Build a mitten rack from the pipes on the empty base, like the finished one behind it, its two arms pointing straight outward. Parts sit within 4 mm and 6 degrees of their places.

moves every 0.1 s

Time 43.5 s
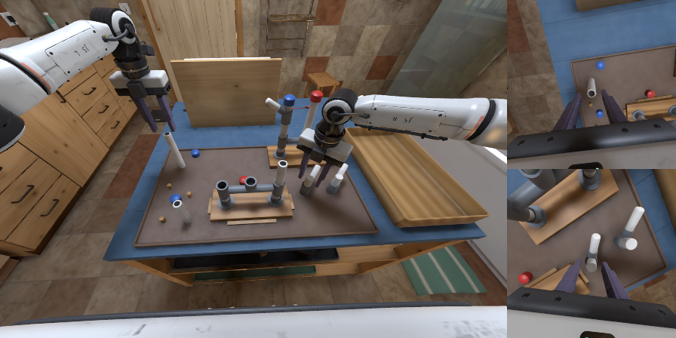C550 R552617336500600500580500440049e610535291 L430589368500600500600500505049e412530295 E498550

hold
hold
R500500500500500500460
R500500500500500500460
R500500500500500500460
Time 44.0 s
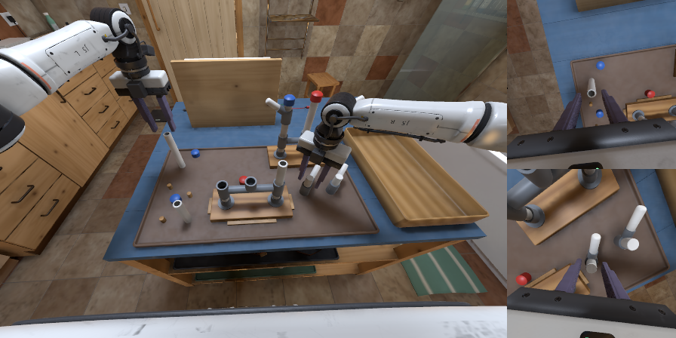C550 R552619336500600500580500440038e610536291 L430589368500600500600500505049e413530295 E498550

hold
R500500500500500500473
hold
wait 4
R500493500
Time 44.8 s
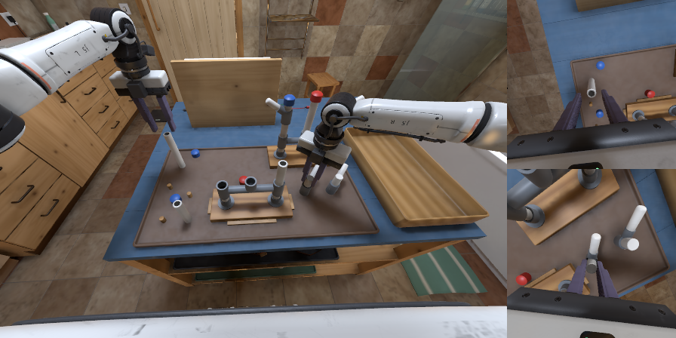C550 R552619336500600500580500440024e610536291 L430589368500600500600500505049e413530295 E498550

R500485500
R500479500
R500476500
R499469499500504500500
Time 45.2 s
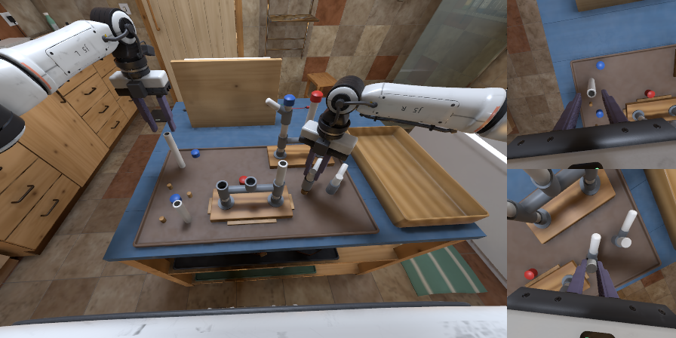C550 R552609335500600500579500439024e611532290 L430589368500600500600500505049e413530295 E498550

R496461498500509500500
R493457497500513500500e496477500
R490456496499517500500
R487457495499519500500
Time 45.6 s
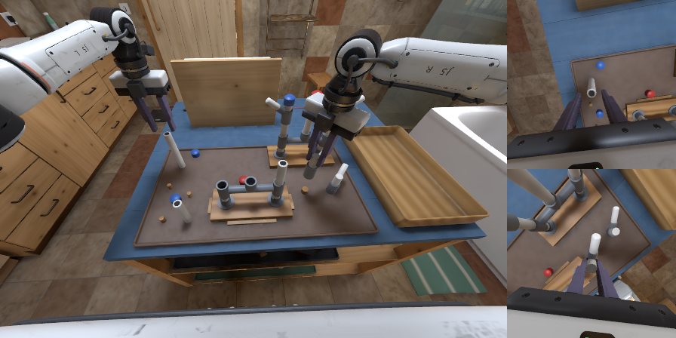C550 R548589334500600500564500423024e610523290 L430588368500600500600500505049e413530295 E498550

R484458493500518500500
R481460492500518500500
R478461491500519500500
R475463490500519500500
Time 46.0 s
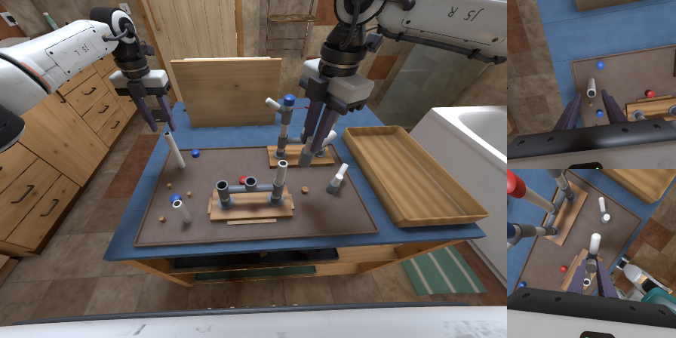C550 R539571330500600500539500408024e604515291 L430588368500600500600500505049e413530295 E498550

R473466489500518500500
R472470488500518500500
R472475488500518500500e478479502
R477487491500515500500
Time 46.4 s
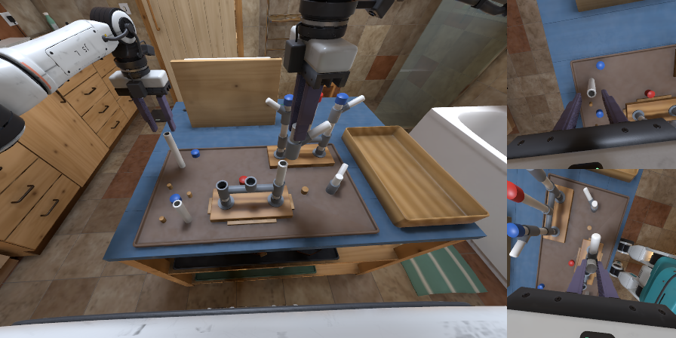C550 R527559325500600500513500401024e594506293 L430589368500600500600500505049e413530296 E498550

R483498494500511500500
R491507496
R498510499500501501500
R500508500
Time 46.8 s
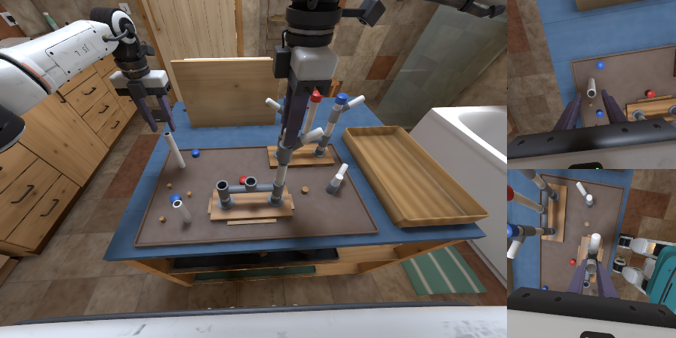C550 R524562324500600500505500400024e592505294 L430589368500600500600500505049e413530295 E498550

R500505500
hold
hold
hold
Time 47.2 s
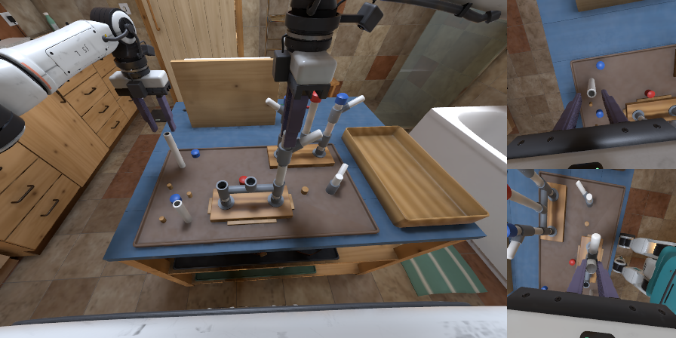C550 R523563324500600500505500400024e592506294 L430589368500600500600500505049e413530295 E498550

R501503501 L500511500
R500507501500501499500 L500522500
R500508501 L500530500
R500506500500500500500 L500532500
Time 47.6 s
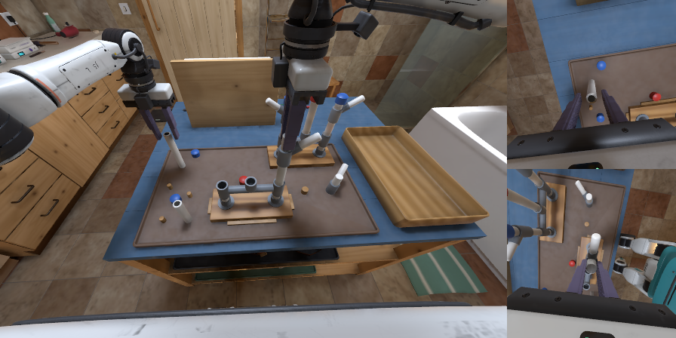C550 R524566324501600500505500400024e592506295 L430599368500600500600500505049e412534295 E498550

R500506500 L500526500
R500506500 L500516500501500500460
R500509500 L500508500501500500460
R500512499 L500502500500500500460
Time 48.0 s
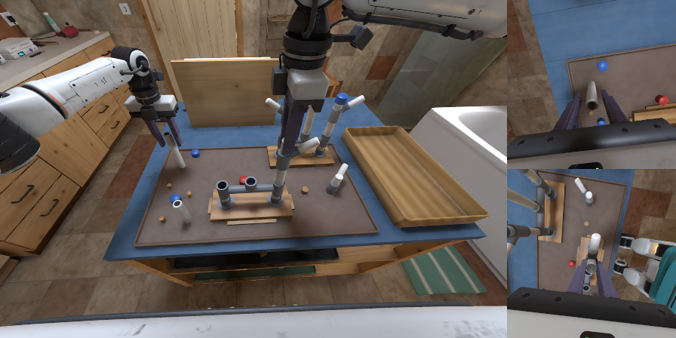C550 R524569324500600500505500400024e592508295 L430605368500600500600500505049e411538295 E498550

R501512500
R501510500 L501499500500500500460
L500499500500500500475
R499501500
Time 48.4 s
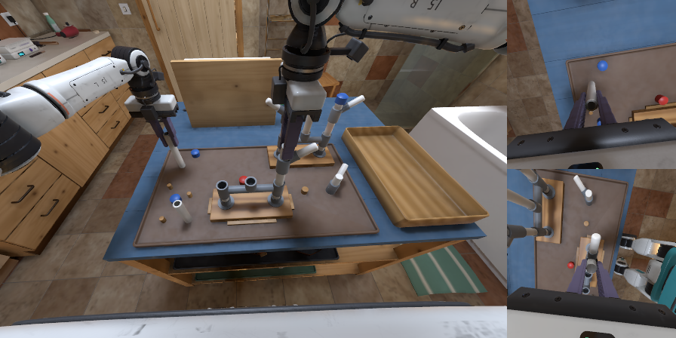C550 R524573324500600500505500400024e593510295 L430605368500600500600500505024e411538295 E498550

hold
hold
R500501500
hold
hold
R500501500500500500521
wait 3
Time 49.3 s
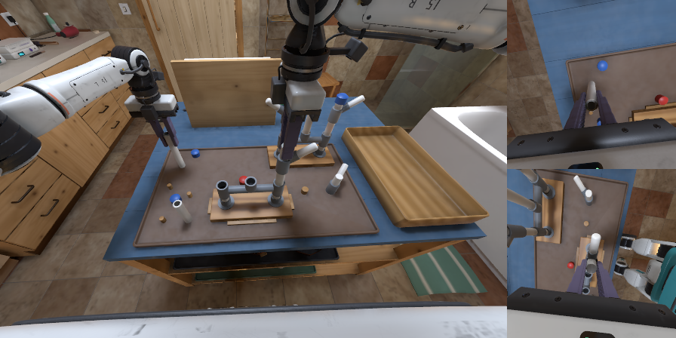C550 R524573324501600500505500400024e593510296 L430605368500600500600500505024e411538295 E498550

hold
hold
R500496500 L500496500
R500491500 L500490500
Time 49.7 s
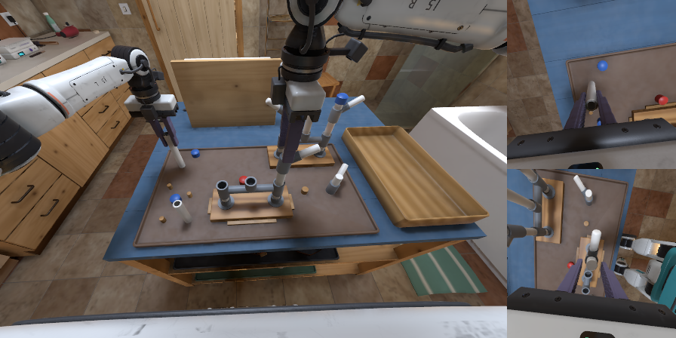C550 R524572324500600500505500400045e593510295 L430605368500600500600500505024e411538295 E498550

R500485500 L500483500
R500481500 L500478500
R504479501500500500504 L504472497
R511479503500499500500 L511465493
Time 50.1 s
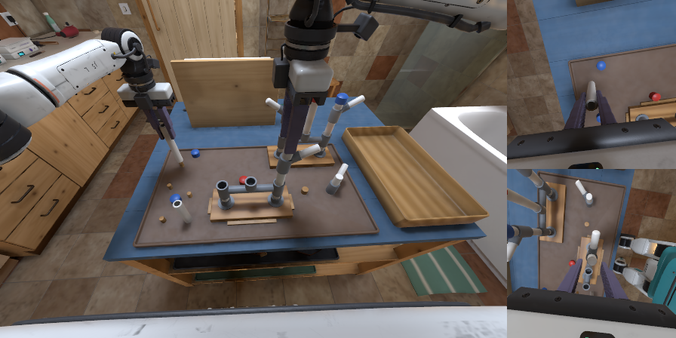C550 R524564324500600500505500400045e592507294 L430595367500600500600500505024e411533295 E498550

R523484505500498501500 L520462488
R536493508500497501500e526501488 L529465482500501500500
R545503511500497501500e531507486 L535470478
R547511511500497501500e532513486 L538475477499502499500
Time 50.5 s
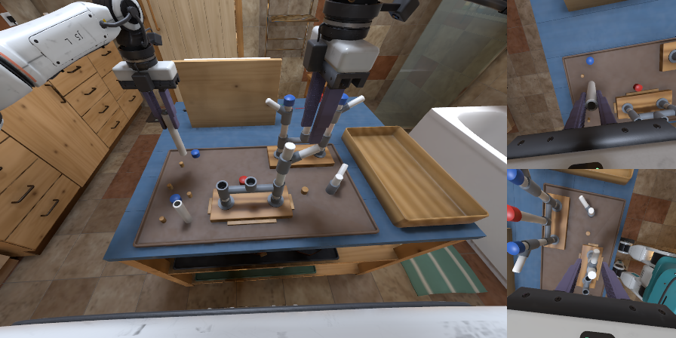C550 R539561328499600500509500400049e603508289 L442579360499600501600501504024e409527294 E498550

R546519511499496501500e530516486 L539479476
R543523511500496500500 L541480475499501500500
R541527510500497500500 L542482474500502500500e509482501
R538531509500497501500 L542484474e510482501
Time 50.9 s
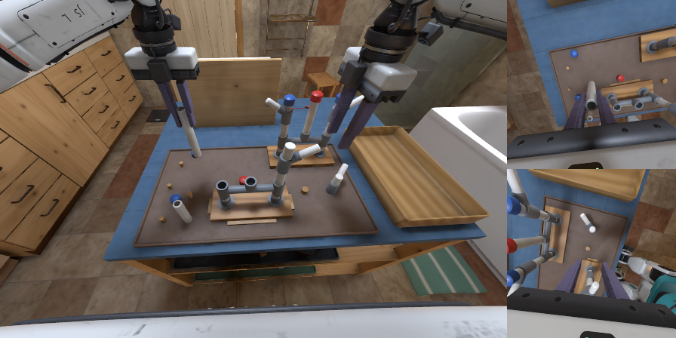C550 R556569332498600499514500401049e615515283 L458571350499600501600501502024e412521294 E498550

R535536508500497501500 L542486474499501499500e514486503
R531539508500497500500 L543488474499502499500e516482502
R526542506500497500500 L542489474e519481502
R520544505500497501500 L543490473500501500500
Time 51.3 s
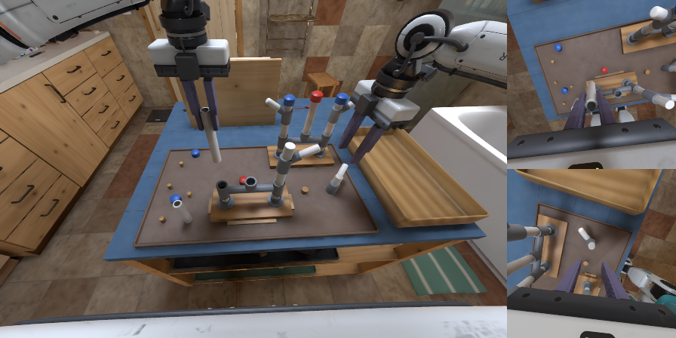C550 R572588335496600498519499402049e622524278 L479565337500600501600500499024e419514295 E498550

R514544503501497501500 L543493473499501500500
R508540502501498501500 L543494474499502500500
R504531501500499500500 L538498477
R501521500 L529504482500501499500
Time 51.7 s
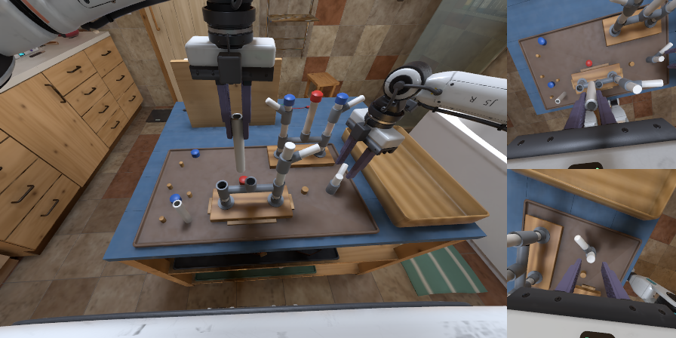C550 R577605336495600498523499403049e624531277 L497562326499600500600501497024e431510297 E498550

R499512500 L518509489
R499505500 L507511496
R500502500 L501510499
R500501500 L499507500
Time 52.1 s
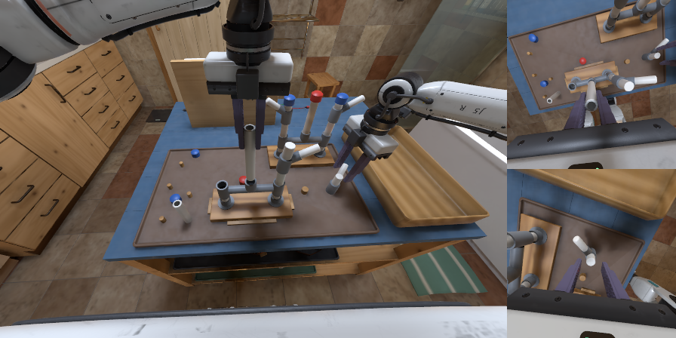C550 R577609336495600498523500403049e624532277 L502566323500600500600500497024e433512298 E498550

hold
hold
hold
L500503501
L500507501
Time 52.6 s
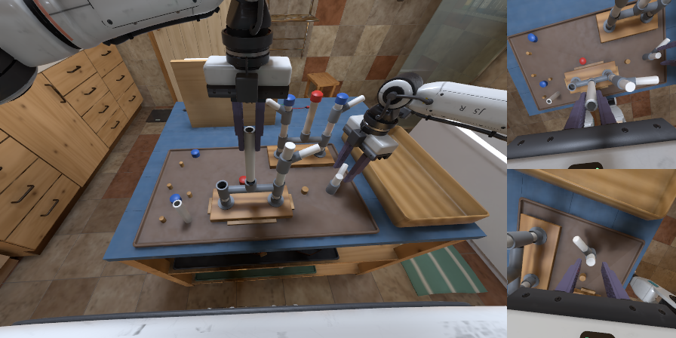C550 R577609336495600498522500403049e624532277 L502568323500600500600500497024e433513298 E498550

L500508501500498500500
L500507501500495500500
L500506500500490500500
L500506500500485500500
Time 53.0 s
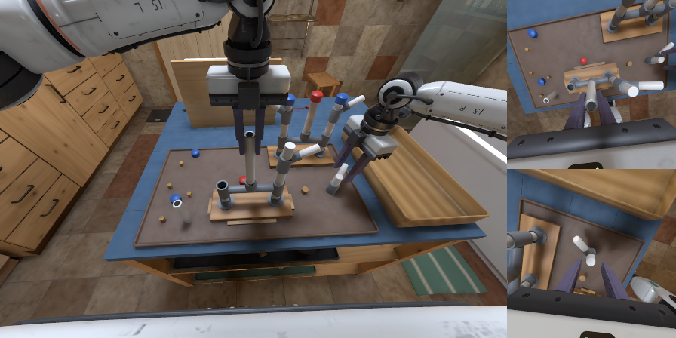C550 R577609336495600498522500403049e624532277 L502571323500600500600500502024e432514298 E498550

L500509500500485500500
L500512500501489500500
L500512500501494500500
L500510500
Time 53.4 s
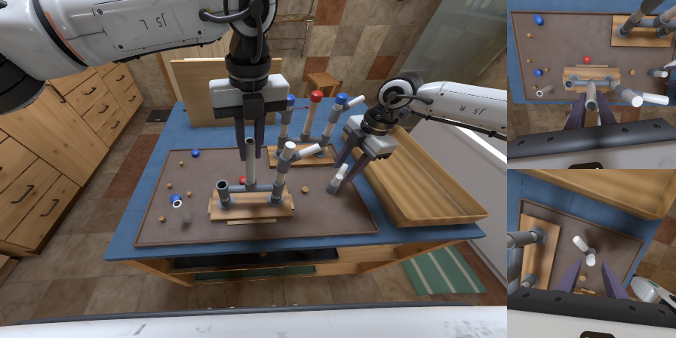C550 R577609336495600498522500403049e624532277 L502575323500600501598500522024e432516299 E498550

L500506500
hold
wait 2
L500501500500500500521
hold
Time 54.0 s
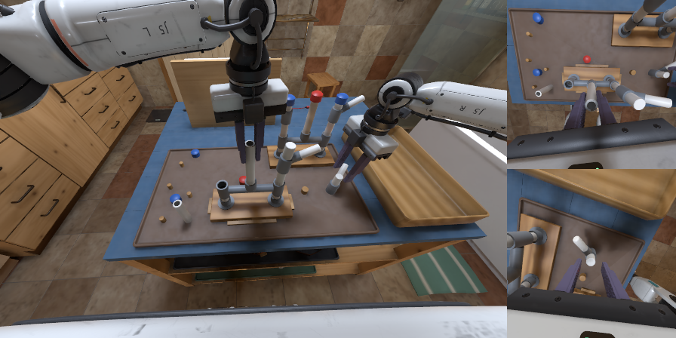C550 R577609336495600498522500403049e624532277 L502577323500600500597500522024e431517299 E498550

hold
hold
hold
hold
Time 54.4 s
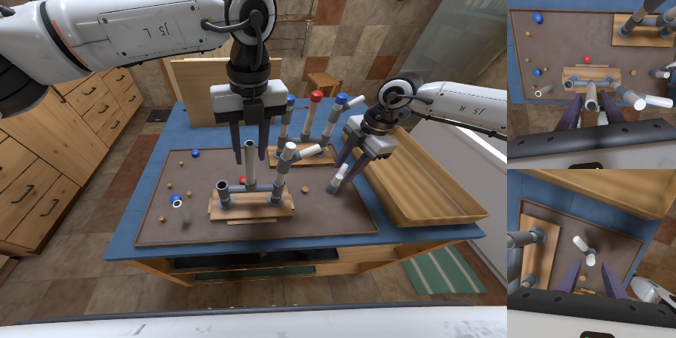C550 R577609336495600498522500403049e624532277 L502577323500600500597500522045e431517299 E498550

L500493500
L500483500
L500473500
L500466500
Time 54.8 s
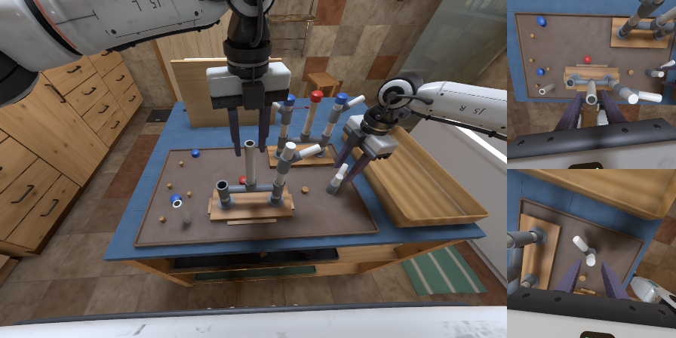C550 R577609336495600498522500403049e624532277 L502568323500600501597500522045e432514298 E498550

L494468499500500500504
L484479495500501500500
L471491492e473494492
L458500489499501500500
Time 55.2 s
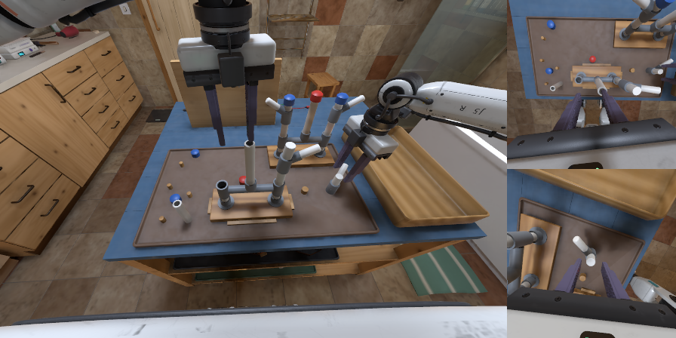C550 R577609336495600498522500403049e624532277 L493560320500600501598500521049e426509295 E498550

L451508487499502500500
L449514486
L451519486500502501500
L454524487500502501500
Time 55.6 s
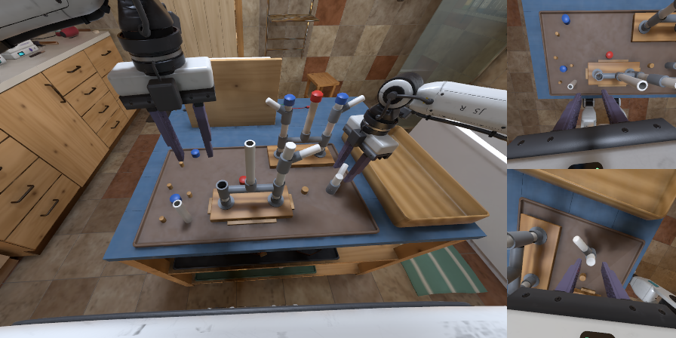C550 R577609336495600498522500403049e624532277 L471567315500600501598500518049e405514288 E498550

L458530488499502501500e460518477
L461535490499502500500e466519477
L467540491e471521478
L473545493499502500500
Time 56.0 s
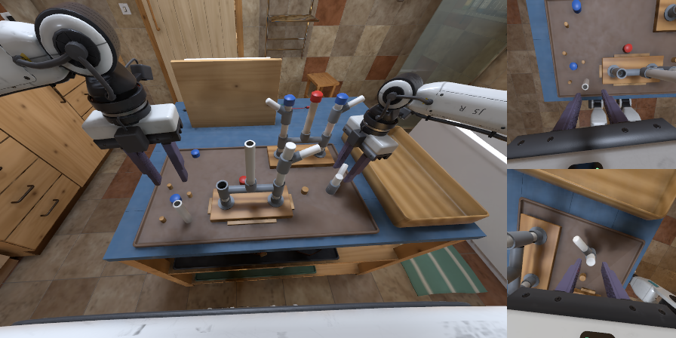C550 R577609336495600498522500403049e624532277 L455584310501600500599499516049e389523278 E498550

L481546495
R500500501 L490543497500501501500
L496534499
L499521500
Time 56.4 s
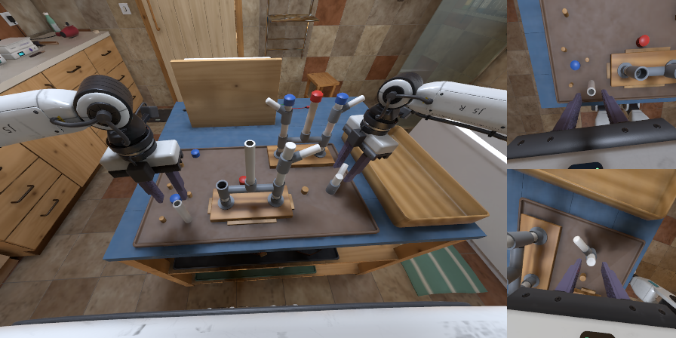C550 R577609337495600498522500403049e624532277 L450601309500600500599500514049e384532274 E498550

L499511500
L500506500
L500503500
hold
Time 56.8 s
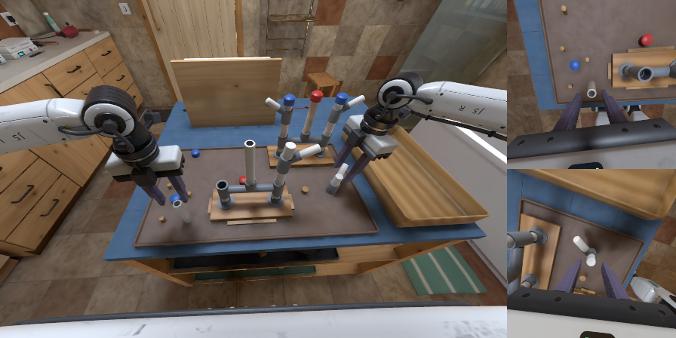C550 R577609337495600498522500403049e624532278 L450604309500600500599500514049e384534274 E498550

L500500500
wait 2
L500510500
L500520500
L501527500
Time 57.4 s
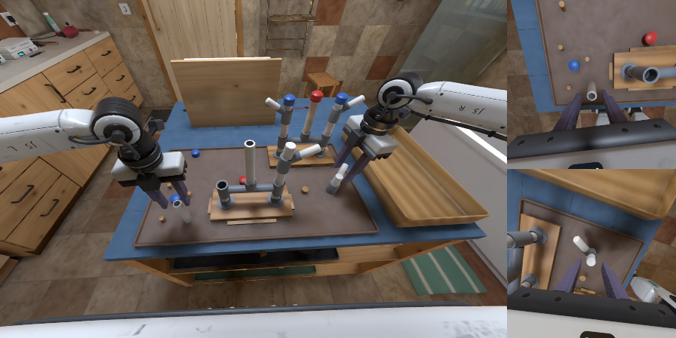C550 R577609337495600498522500403049e624532278 L450608309500600500599500514049e384536274 E498550

L501530500e502509502
L500524500
L500515500
L500507500
